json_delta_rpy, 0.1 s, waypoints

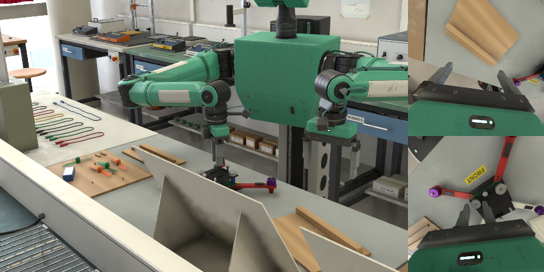R 492 -5 88, 0 0 -100, 63 78 0, 30. L 564 384 171, 0 0 -100, -3 -100 0, 110. Base. Camera 1688 824 680, -76 -56 -33, -58 81 -4

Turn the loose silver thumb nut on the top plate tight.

{"right": {"position": {"x": -0.4, "y": 0.0, "z": 2.4}, "rotation": {"roll": 0.0, "pitch": 0.2, "yaw": 42.1}}, "left": {"position": {"x": 0.1, "y": -0.2, "z": -0.1}, "rotation": {"roll": -0.3, "pitch": 0.2, "yaw": -0.8}}, "base": {"forward": 0.0, "left": -0.1, "turn_left": 0.0}}
